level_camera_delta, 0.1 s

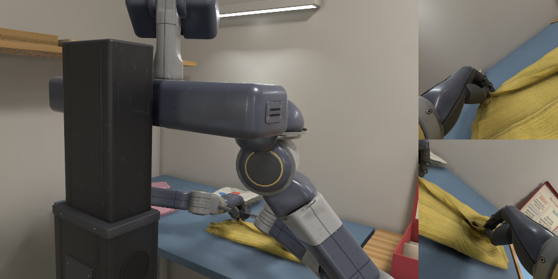R 272 452 983, 29 89 36, 54 -46 70, 0, tips 13 50 120, 22 57 126, 5 57 126, -12 49 122, -28 51 109. L 126 464 1189, 34 83 44, -51 56 -65, 0, tips 15 -61 115, 23 -49 123, 4 -47 122, -12 -49 122, -27 -51 109. Base. Camera 484, 1 16 99, 100 -4 0

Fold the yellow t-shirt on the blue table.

R500501500t506522487i498478490m500488494r500500500l500501500 L501500502t505490493i497512494m500503499r500500500l500500500 B500500500
